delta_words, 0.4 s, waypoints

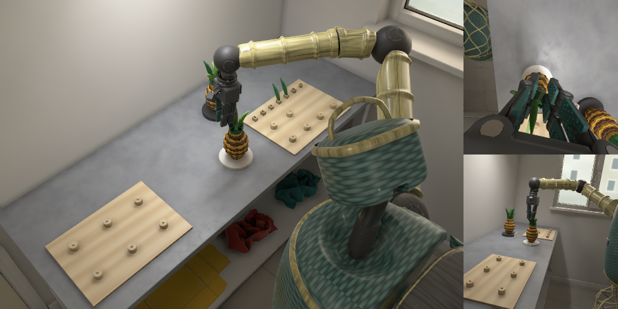R -28 992 1095, -5 100 -4, -51 1 86, 18. Base. Camera 1997, 0 73 68, 100 1 0

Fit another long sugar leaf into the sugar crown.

R up 18 tipaway 0 B500500500
